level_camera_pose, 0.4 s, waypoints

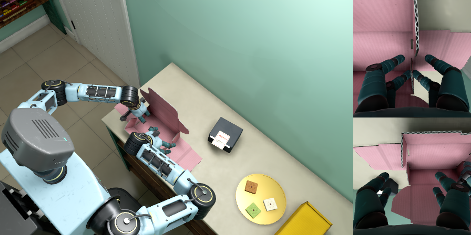R -56 1160 496, 41 81 42, -71 0 70, 91, tips 18 -54 131, 19 54 131, -19 54 131, -19 -54 131. L -160 1223 653, 13 98 13, -70 0 71, 39, tips 19 33 131, 19 -22 130, -19 -6 130, -19 7 130. Base. Camera 1270, 0 89 46, 100 -1 0
R486790374541581542429500570091t500500500i500500500m500500500r500500500 L460806413513598513430500571039t500500500i500500500m500500500r500500500 B500500500

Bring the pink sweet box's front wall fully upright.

R488800371546575547429500570091t500501500 L460807413512599512430500571039t500500499m500530479r500471480
